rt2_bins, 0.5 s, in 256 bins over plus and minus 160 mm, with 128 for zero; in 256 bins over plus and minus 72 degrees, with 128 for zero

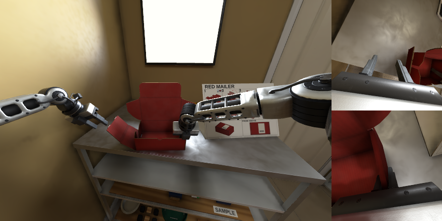R 581 -101 886, 44 -1 -90, -4 -100 -1, 9. L 600 309 961, 44 -32 -84, -4 -94 34, 52. Base. Camera 131 -2 1256, 90 -2 -43, -3 -100 0

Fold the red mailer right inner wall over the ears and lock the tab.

0 128 128 128 128 128 128 254 127 114 117 121 128 130 134 128 128 128
